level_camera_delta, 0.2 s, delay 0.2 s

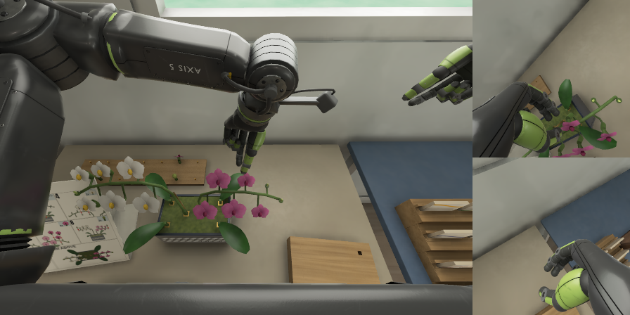R 365 249 335, -55 83 -1, 74 50 44, 25, tips 15 27 124, 23 67 125, 6 67 125, -10 40 66, -21 39 60. L 16 357 237, -19 86 -48, 8 -47 -88, 17, tips 15 -31 124, 24 -62 126, 6 -62 125, -10 -40 65, -22 -40 58. Base. Head 0 54. Camera 684, 0 81 58, 100 0 0

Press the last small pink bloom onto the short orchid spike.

R499500500500500500501t500500499i500500500m500499500r500500500l500500499 L445476531499459500501t500500500i500499499m500500500r500499500l501501501 B500500500
